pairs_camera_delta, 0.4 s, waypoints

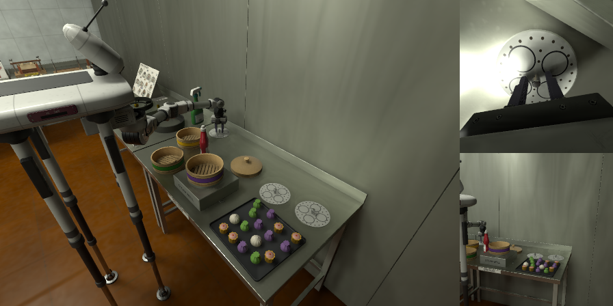R -79 -169 1787, 1 83 56, 97 12 -20, 36. Base. Camera 872, -1 -83 -56

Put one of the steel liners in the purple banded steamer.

position x=+0 y=+0 z=+0 grip=-36 | base forward=+0 left=+0 turn_left=+0.0
